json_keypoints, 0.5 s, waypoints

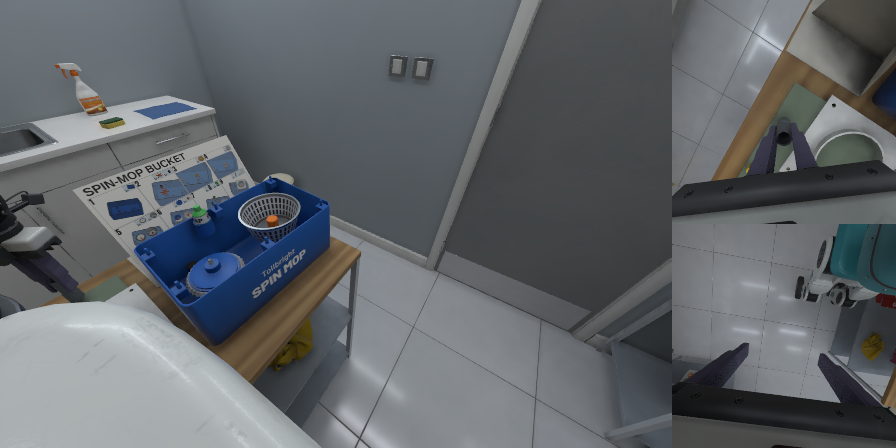R 301 -301 321, 0 0 -100, 0 100 0, 128. L 60 792 77, 0 0 -100, 62 -78 0, 24. Base. Head 34 40. Camera 140 48 568, 63 43 -65, 56 -83 0
{"right": {"points": [300.8, -300.3, 441.4, 300.7, -374.6, 321.6, 300.7, -226.6, 321.2]}, "left": {"points": [60.1, 791.9, 196.6, 73.8, 774.7, 76.5, 46.2, 809.4, 76.6]}, "base": [0.0, 0.0, 0.000], "head": [0.599, 0.701]}

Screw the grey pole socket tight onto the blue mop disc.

{"right": {"points": [300.8, -300.5, 441.4, 300.7, -374.8, 321.6, 300.7, -226.8, 321.3]}, "left": {"points": [59.5, 792.1, 377.7, 71.4, 777.3, 257.7, 47.4, 807.3, 257.7]}}
